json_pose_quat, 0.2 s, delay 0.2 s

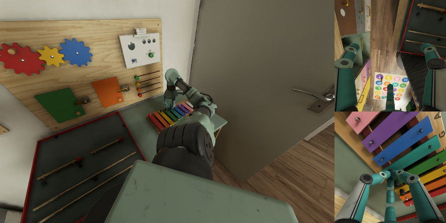R 193 -716 71, 1 -1 -100, 26 96 -1, 1, tips 0 -8 146, 8 5 146, -8 5 146. L 576 120 291, 0 0 -100, 0 -100 0, 142, tips 0 82 147, 71 -41 147, -71 -41 147. Base. Head -75 41. Camera 44 -78 592, 20 -72 -66, -96 -27 0
{"right": {"position": [0.193, -0.716, 0.071], "rotation": [0.005, 0.134, 0.991, -0.005], "gripper": 0.001, "thumb": [0.000, -0.008, 0.146], "index": [0.008, 0.005, 0.146], "middle": [-0.008, 0.005, 0.146]}, "left": {"position": [0.576, 0.120, 0.291], "rotation": [0.001, 1.000, 0.000, 0.000], "gripper": 0.142, "thumb": [0.000, 0.082, 0.147], "index": [0.071, -0.041, 0.147], "middle": [-0.071, -0.041, 0.147]}, "base": [0.000, 0.000, 0.000], "head": [-1.301, 0.723]}

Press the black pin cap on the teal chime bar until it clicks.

{"right": {"position": [0.193, -0.716, 0.082], "rotation": [0.002, 0.135, 0.991, 0.001], "gripper": 0.000, "thumb": [0.000, -0.003, 0.144], "index": [-0.001, 0.000, 0.142], "middle": [-0.001, 0.001, 0.142]}, "left": {"position": [0.578, 0.116, 0.290], "rotation": [-0.001, 1.000, 0.000, -0.001]}, "head": [-1.299, 0.724]}
